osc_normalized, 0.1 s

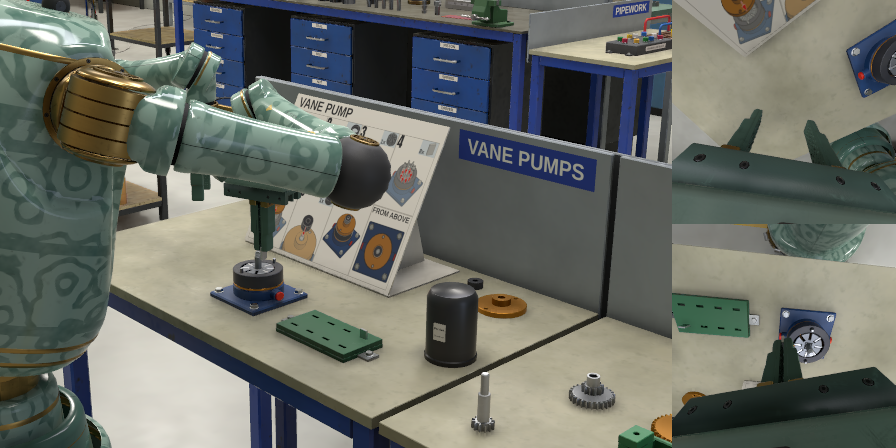R 414 -45 113, 0 -1 -100, -50 87 -1, 2. L 428 221 131, 0 0 -100, -55 -84 0, 60. Base. Camera -284 -1441 659, 48 82 -31, 86 -51 0

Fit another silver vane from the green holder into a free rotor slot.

[-0.008, 0.085, -0.045, 0.001, 0.000, -0.140, 1.00, 0.000, 0.000, 0.000, 0.000, 0.000, 0.000, -0.09, 0.000, 0.000, 0.000]
